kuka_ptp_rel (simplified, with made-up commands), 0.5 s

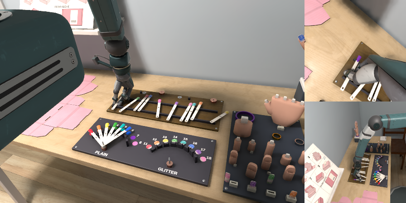R joints -12 79 81 17 21, 525 129 816, -56 10 -82, 82 -11 -57, 0, tips 43 47 120, 20 45 120, 5 40 64. Torso joints 863. Base. Camera -45 -256 1273, 76 33 -56, 34 -93 -9

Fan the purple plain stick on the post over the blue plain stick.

PTP_REL {A1 -0.01, A2 -1.27, A3 1.11, A4 0.17, A5 0.01}
